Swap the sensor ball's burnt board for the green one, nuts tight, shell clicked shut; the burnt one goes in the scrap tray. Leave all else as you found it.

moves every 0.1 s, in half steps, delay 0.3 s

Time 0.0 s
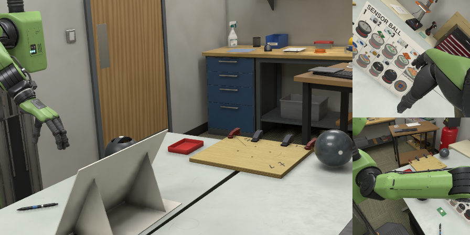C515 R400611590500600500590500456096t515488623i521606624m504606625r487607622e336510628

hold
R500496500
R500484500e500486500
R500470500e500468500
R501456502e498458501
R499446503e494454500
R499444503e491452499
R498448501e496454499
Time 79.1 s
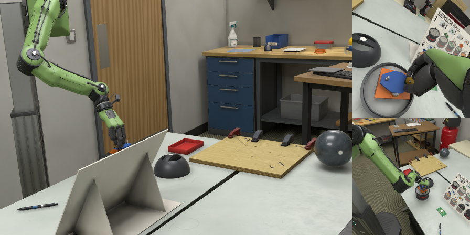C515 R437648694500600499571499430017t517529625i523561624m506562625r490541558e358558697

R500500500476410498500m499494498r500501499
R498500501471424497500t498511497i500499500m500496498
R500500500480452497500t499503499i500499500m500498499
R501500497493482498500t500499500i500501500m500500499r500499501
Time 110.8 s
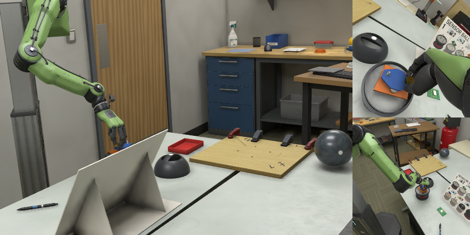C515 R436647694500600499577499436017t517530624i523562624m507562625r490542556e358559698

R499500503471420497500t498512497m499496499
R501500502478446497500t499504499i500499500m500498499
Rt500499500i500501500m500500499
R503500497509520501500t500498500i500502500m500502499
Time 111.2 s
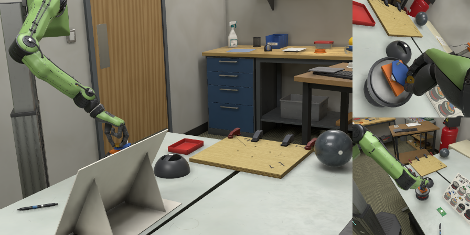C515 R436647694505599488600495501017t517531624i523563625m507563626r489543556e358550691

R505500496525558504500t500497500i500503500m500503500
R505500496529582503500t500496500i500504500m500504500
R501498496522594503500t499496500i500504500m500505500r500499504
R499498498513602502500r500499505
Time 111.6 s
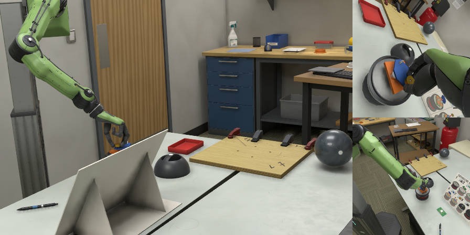C515 R436647694504599489600495497022t517528624i523565625m506565625r489543556e358549691

R502498499506608500500t498499500i500502501r501499505
R503500501502610499500r501499505
R503500501500610500500t499504500i500498500m500497500r501499506
R501498502497606499500t500505500i500495500m500495500
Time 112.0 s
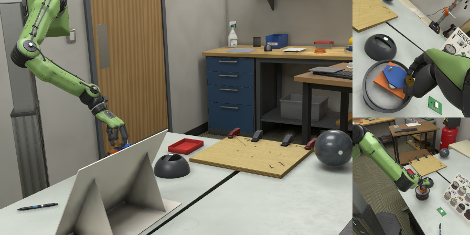C515 R436647693501600500579499438030t516524624i523569625m506570625r489542560e357554694

R501498502496602495500t500505500i500495500
R500498500493592492500t500505500i500495500m500495500
R498500501493580492500t500501500i500499500m499500500
R498500501494552494500t501505498i500498499m500498499r500500499
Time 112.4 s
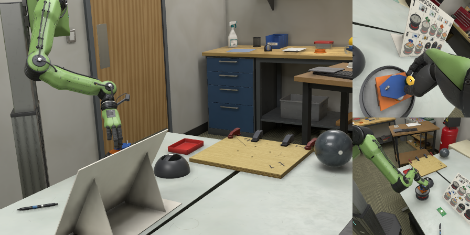C515 R436647694502600499511498401024t515527624i523566625m506566625r491541566e363569706

Rt502511497i499496499m500496498r500500497
R499498496501482504500t502514496i499493498m500494498
R501498496505448509500r499500497
R501498496507426508500t502512497r499500497
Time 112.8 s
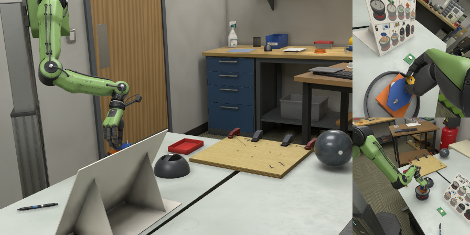C515 R436647694506600492463495407020t515529624i524564625m506564625r491541566e373576715

R501498497505414509500t501514496r500500497
R501500497505406507500r500500497
R502500499501404504500r500501497
R500500500501404502500
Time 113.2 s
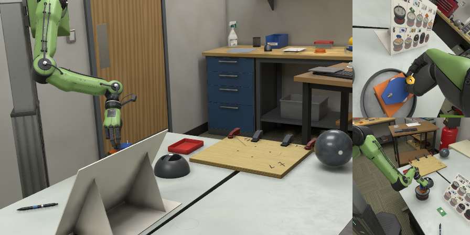C515 R436647694502600498501498400018t515529624i523563625m506562624r490541561e368573710

R500500500500406500500r500501497
R500500500499414498500
R500500500499424498500
R500500500499450498500r500501499
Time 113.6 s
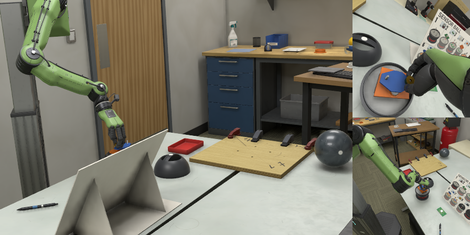C515 R436647694500600499564500423017t515530624i523563625m506562624r490542558e359561700

R500498500499476498500
R500496500
R500494500500498500500
hold
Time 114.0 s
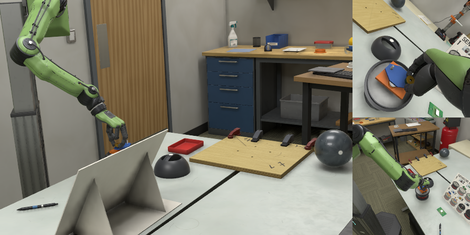C515 R436647694501600499591498460017t516530624i523563625m506562624r490543556e358551693

hold
hold
R502480499
R501466504501498502500
R499472528501494502500
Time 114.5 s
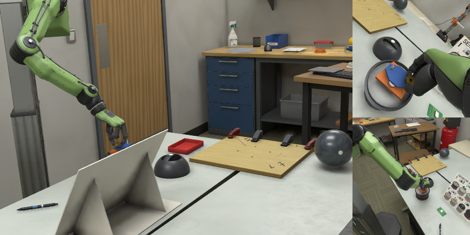C515 R436646694501600499592498460017t516530624i523563625m506562624r490543556e358551692

R497488556503490501500
R495504580500488500500
R495516593500486500500
R496526597500484500500
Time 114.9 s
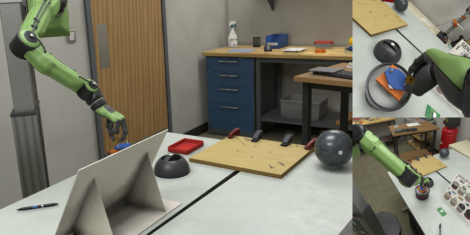C515 R436642696501600499593499462017t515531624i524564625m506563625r490543556e360545689

R501534593500484500500
R510546583500484500500
R518560574500486500500
R526572561500488500500
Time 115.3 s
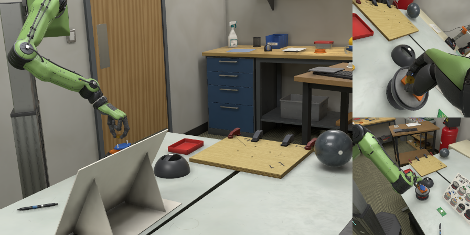C515 R436645714500600500596499472017t515531624i524564625m506563625r490543556e353558698

R533578552500490500500
R536582540500492500500
R535580534500492500500t500512496i499493498
R528566524
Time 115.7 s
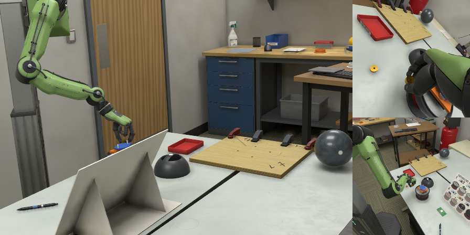C515 R440659731501600499598499483017t515531624i524564625m506563625r490543556e353579722

R518550515500496500500
R508538506
R503528501t501509498i499495499m500496499
R502516499t500503500i500498500m500499500
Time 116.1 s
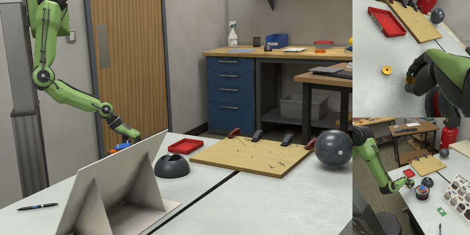C515 R447675738500600499599499487017t515531624i524564625m506563625r490543556e363586734

Rt500499500i500501500m500501500
Rt500498500i500503500m500502500
Rt501497500i500504500m500503500
Rt501495500i500505500m500504500
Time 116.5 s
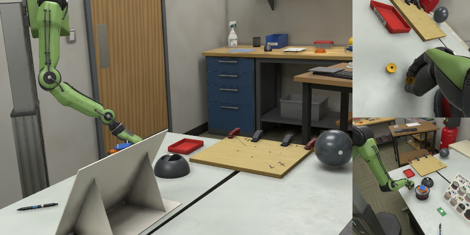C515 R448680738501600499599499488018t514530624i524563625m506563625r490543556e365587736

Rt501493500i500506500m500505500r500498504
Rt501492501i500506500m500504500r500497506
Rt501492501i500506500r500497507
Rr500499506
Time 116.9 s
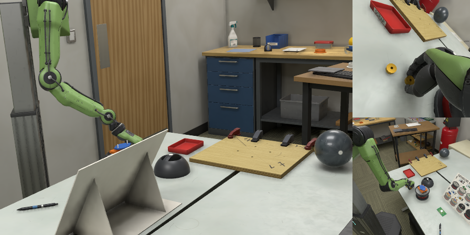C515 R448680738501600499599499488025t514528624i524567625m506568625r490543556e366587736

Rt501494501i500500501
Ri500498500r500501503
Rt501495501
Ri500498500
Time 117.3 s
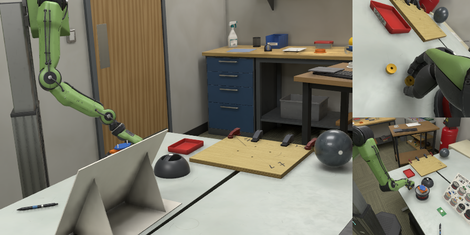C515 R448680739501600499599499488034t515523624i524574625m506571625r490539563e366587736

hold
Rt500497501
hold
R497502497
R497490497t500498500
R496474495500502500500t500494500i500504500m500504500
R497454484500506500500t500489499i500512499m500513500
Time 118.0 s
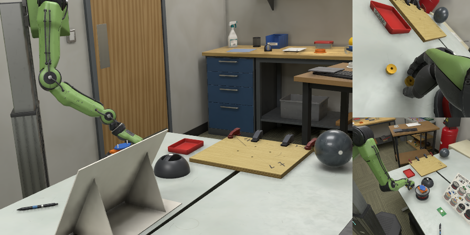C515 R448680739501600499599499488035t515521625i524571626m506571625r490540566e366587736

R493440469500512500500t500483499i500520499m500520500
R492428452502516499500t500484500i500518500m500519500
R489424445502520499500m500511500
R489424440500522500500i500504500
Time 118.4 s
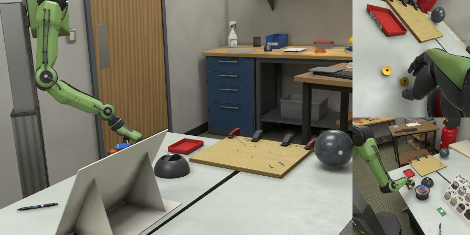C515 R447673736500600499599500485051t515513625i524579625m506579625r490540566e362586733

R489426438500522500500
R488426436499524498500
R487430434499524498500
R487444426497526499500
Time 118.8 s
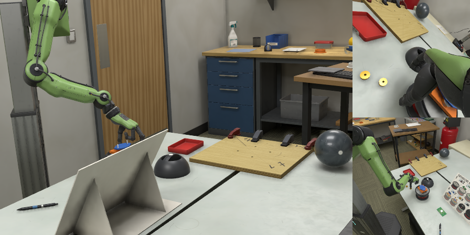C515 R445657724500600500596500471080t515499625i524594625m506594625r490540566e357577718

R485462421497530499500
R485482429499526498500
R491494444499520498500
R495500468500512500500
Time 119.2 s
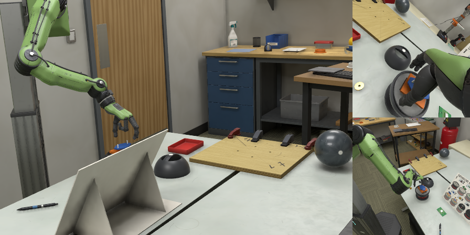C515 R442643709501600499588498453080t515499625i524594625m506594625r490540566e357563701

hold
hold
hold
R500500500500500500500
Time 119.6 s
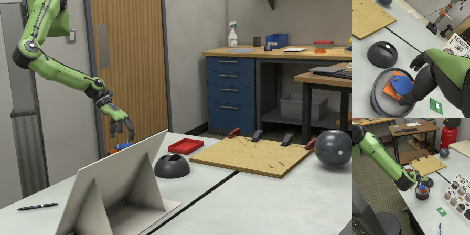C515 R440642699502600499582498442080t515499625i524594625m506594625r490540566e359555695

R500502500
R498518501501498502500
R499536503
R500548500501498504500
R502550499
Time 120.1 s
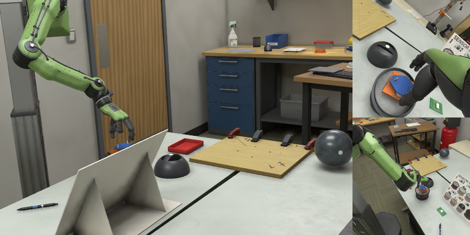C515 R440642699502600499582498442080t515499625i524594625m506594625r490540566e359555695

R500542500503500501500
R500528500
R500514500
hold
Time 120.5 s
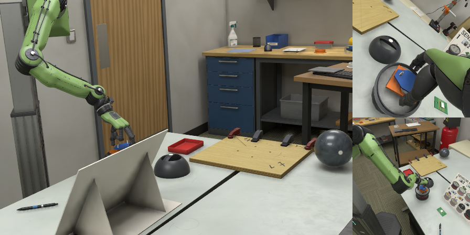C515 R440651699500600500583500444080t515499625i524594625m506594625r490540566e358563701

hold
Rt500503500i500495500m500496500
Rt500510500i500488500m500488500
Rt500510500m500489500
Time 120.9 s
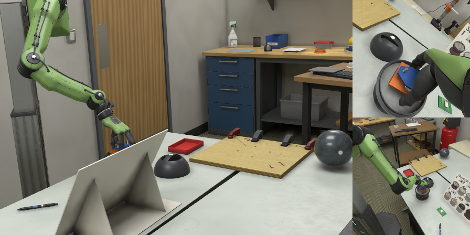C515 R440655700500600500583500444080t515499625i524594625m506594625r490541565e358566704

Rt500509500i500501500m500495500
Rt500501500i500498500m500499499r500500501
R498502501t500507500i499495500m500496499r500500498
Rt501513500i499490500m500492499r500500497
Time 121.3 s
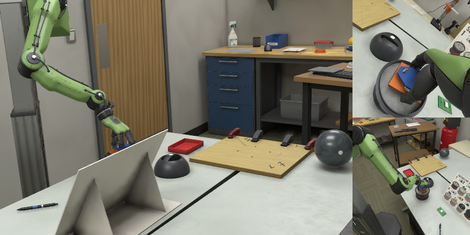C515 R440655699500600500582500443066t515506625i524587625m506587626r490540565e358566704

Ri499491500
Rt501515499i500489500m500490499r500500497
Ri500490500m500491499
Rr500500497
Rr500501497
hold
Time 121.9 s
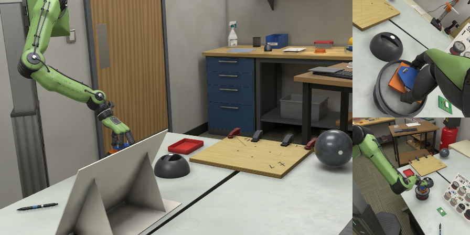C515 R440655699500600501582500443065t515507625i524587625m506587625r490541562e358566704

R498498501
R498478501r500501498
R498456501497500499500
R498436501497500497500
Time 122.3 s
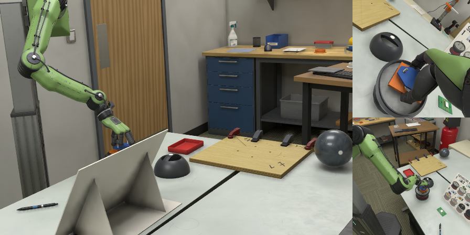C515 R440655699500600501582500443065t515507624i524587625m506587625r490541558e358566704

R498428507
R504444530499492498500
R511468555500482500500
R515490578498476501500
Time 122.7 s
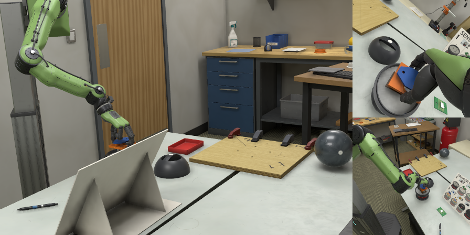C515 R440647699501600499582499443065t516506624i524586625m506586625r490542556e358559698

R518504591498472501500
R518522591501472502500
R516538588501474502500
R514558576503478501500
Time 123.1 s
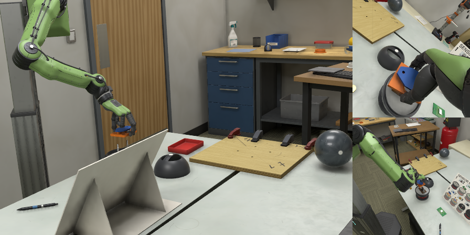C515 R442639709502600499588498453065t515506624i524586625m506586625r490542556e358558697

R512572564503480501500
R510580558503482501500
R511580555503482501500
R511578555500482500500
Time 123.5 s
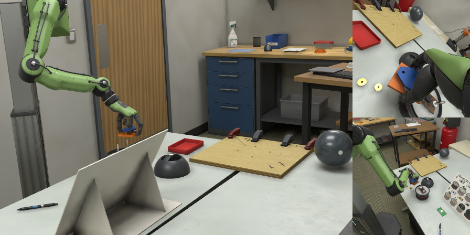C515 R446647727501600499595499470065t515506624i524586625m506586625r490542556e356573713

R510574552500484500500
R506562540500488500500
R502548525
R500536513502498499500
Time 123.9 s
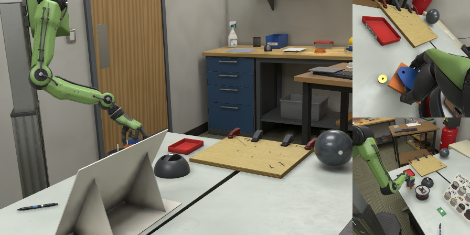C515 R448665739500600500599500483065t515506624i524586625m506586625r490542556e359584730

R499526504t500512500i499494500m500494500r500501500
R501516502500500500500t500504500i500498500m500498500r500501500
Rt500499500i500501500m500501500r500499500
Rt500498500i500502500m500502500r500499500
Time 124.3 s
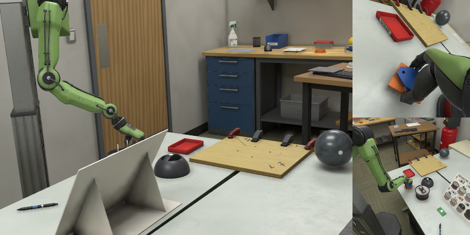C515 R449677745500600501599500489065t515506624i524586625m506586625r490542556e365588739

Rt500497500i500504500m500504500
Rt500496500i500504500m500504500
Rt500496500i500506500m500506500r500499504
Rr500498506
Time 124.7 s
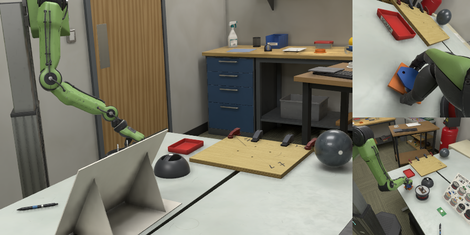C515 R449678746500600501599500489069t515503624i524588625m506588625r490542556e365588739

Rt500499500r500499507
Rr500499505
Rr500500504
hold
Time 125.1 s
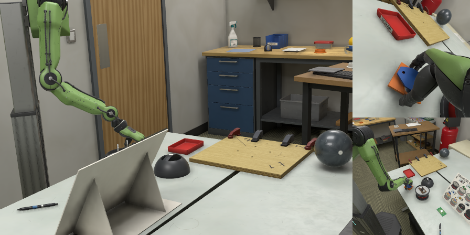C515 R449678746500600501599500489080t515499624i524594625m506594625r490540562e365588739

hold
hold
R498486501
R498472501
R500464500
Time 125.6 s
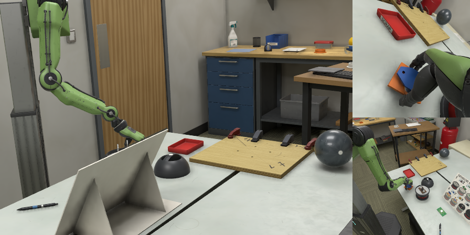C515 R449678745500600501599501489080t515499624i524594625m506594625r490540566e365588739

R501458497t500505500i500496500m500496500
R496452478500508500500t500512500i500488500m500488500
R494446453500516500500t500512500m500488500
R490444431501524502500t500512500i500489500m500488500
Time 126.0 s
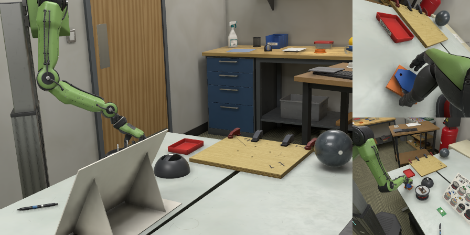C515 R449673745500600501599500489080t515499624i524594625m506594625r490540566e363587737

R490444417501530502500t500511500i500488500m500488500
R488444413500532500500t500510500i500488500m500488500
R488444413499530498500t500509500i500494500m500495500
R489444410497530499500t500502500i500495500m500496500
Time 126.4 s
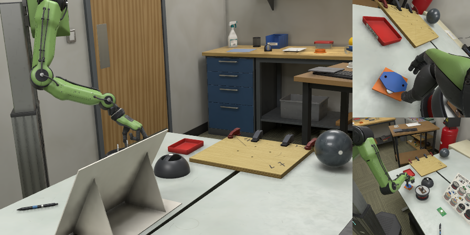C515 R448662737499600501598501479055t515512624i524582626m506581626r490540566e359583727

R488444413497532499500t500503500
R491452427497528497500t500501500
R494462443497520497500t500508499i499496499m500496499r500500499
R498480469497512499500t500502500i499500500m500499500r500500501
